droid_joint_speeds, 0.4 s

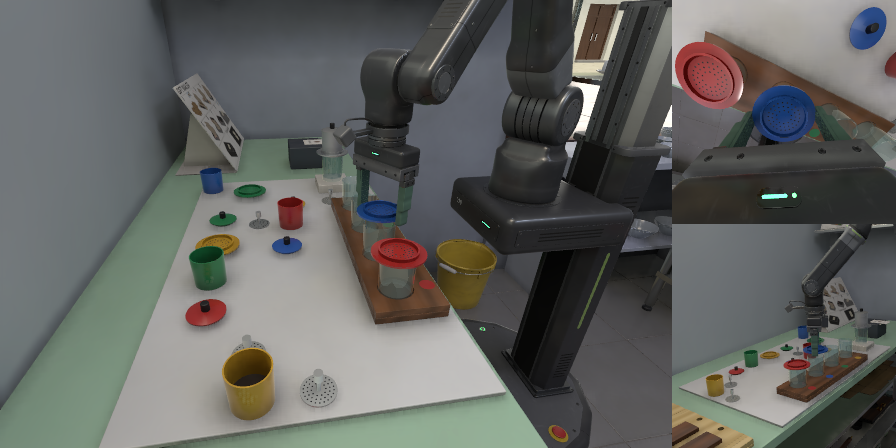R joints -29 33 105 0 42 -1, 438 134 127, 0 0 -100, 50 -87 0, 86. Torso joints 481. Base. Camera 620 716 409, -15 -87 -46, -99 16 1

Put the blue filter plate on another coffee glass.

[0.00, 0.09, 0.02, 0.00, -0.11, 0.00, 0.31, 0.000, 0.000, 0.000, 0.000]
